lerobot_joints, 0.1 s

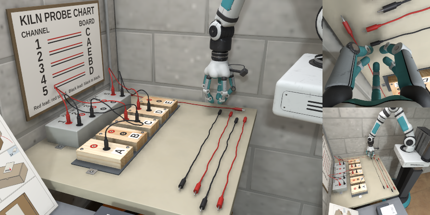R joints 24 32 123 0 25 -55, 447 -175 60, 0 0 -100, 87 50 0, 34, tips 0 -25 146, 24 -8 146, 14 20 146, -15 20 147, -23 -7 147. Torso joints 767. Base. Camera 34 858 468, 50 -78 -38, -84 -54 0
{"j1.pos": 24.5, "j2.pos": 32.1, "j3.pos": 123.1, "j4.pos": 0.3, "j5.pos": 25.1, "j6.pos": -54.6, "grip.pos": 21, "thumb_x.pos": 0.0, "thumb_y.pos": -24.8, "thumb_z.pos": 146.2, "index_x.pos": 24.1, "index_y.pos": -7.5, "index_z.pos": 146.2, "middle_x.pos": 14.5, "middle_y.pos": 20.1, "middle_z.pos": 146.1, "ring_x.pos": -14.7, "ring_y.pos": 20.2, "ring_z.pos": 146.8, "little_x.pos": -23.1, "little_y.pos": -7.4, "little_z.pos": 146.6, "t1.pos": 767.0, "forward.pos": 0.0, "left.pos": 0.0, "turn_left.pos": 0.0}

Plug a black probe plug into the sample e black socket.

{"j1.pos": 24.6, "j2.pos": 32.6, "j3.pos": 123.4, "j4.pos": 0.3, "j5.pos": 24.3, "j6.pos": -54.7, "grip.pos": 21, "thumb_x.pos": 0.0, "thumb_y.pos": -24.8, "thumb_z.pos": 146.1, "index_x.pos": 24.1, "index_y.pos": -7.9, "index_z.pos": 146.2, "middle_x.pos": 15.0, "middle_y.pos": 20.7, "middle_z.pos": 146.0, "ring_x.pos": -14.7, "ring_y.pos": 20.1, "ring_z.pos": 146.9, "little_x.pos": -23.0, "little_y.pos": -7.4, "little_z.pos": 146.4, "t1.pos": 767.0, "forward.pos": 0.1, "left.pos": 0.0, "turn_left.pos": 0.0}
